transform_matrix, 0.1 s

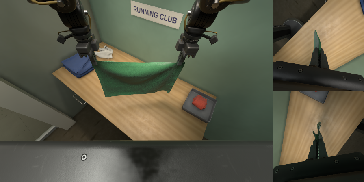R 521 -222 1273, 1 0 -100, -100 0 -1, 4. L 520 212 1274, 0 0 -100, 100 0 0, 3. Base. Head 0 57. Camera 120 0 1623, 54 0 -84, 0 -100 0
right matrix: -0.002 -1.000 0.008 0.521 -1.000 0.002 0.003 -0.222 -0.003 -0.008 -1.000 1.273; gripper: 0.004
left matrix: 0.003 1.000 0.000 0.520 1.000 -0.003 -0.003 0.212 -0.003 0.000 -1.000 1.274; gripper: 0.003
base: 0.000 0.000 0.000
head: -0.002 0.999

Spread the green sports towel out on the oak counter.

right matrix: -0.005 -1.000 0.007 0.520 -1.000 0.005 0.003 -0.224 -0.003 -0.007 -1.000 1.267; gripper: 0.001
left matrix: 0.002 1.000 -0.001 0.520 1.000 -0.002 -0.002 0.214 -0.002 -0.001 -1.000 1.274
